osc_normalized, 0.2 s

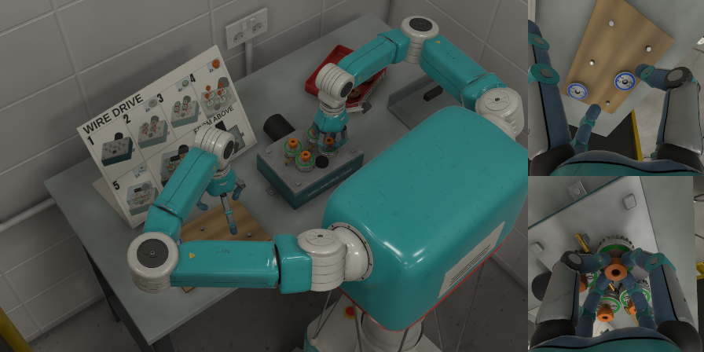R 357 -66 117, 0 0 -100, -27 96 0, 20, tips 0 -17 122, 17 0 122, 0 16 122, -17 0 122. L 378 273 149, 1 0 -100, -33 -94 0, 60, tips 0 36 123, 90 0 114, 0 -37 123, -96 0 109. Base. Camera -376 769 1453, 46 -38 -80, -66 -75 -1

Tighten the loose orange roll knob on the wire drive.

[0.002, 0.001, -0.001, -0.009, -0.007, 0.023, 0.91, 0.000, -0.094, 0.063, 0.132, 0.006, 0.100, 0.000, 0.131, 0.100, -0.124, 0.006, 0.105, 0.000, 0.000, 0.000, 0.000, 0.000, 0.000, 0.05, 0.000, 0.000, 0.000, 0.000, 0.000, 0.000, 0.000, 0.000, 0.000, 0.000, 0.000, 0.000, 0.000, 0.000, 0.000]
